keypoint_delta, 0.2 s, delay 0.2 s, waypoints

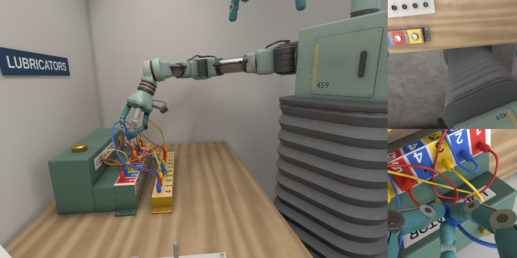R -227 181 730, -37 86 -36, -60 -52 -61, 12, tips 0 -18 146, 11 -1 143, -13 1 144. L 134 -134 491, 0 100 0, -48 0 88, 142, tips 0 82 147, 71 -41 147, -71 -41 147. Base. Camera 384, -1 23 97, 100 3 0

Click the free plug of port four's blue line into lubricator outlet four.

R512567506472479476488487493t500499499i482497490m519497490 L500500500500500500501500500 B500500500
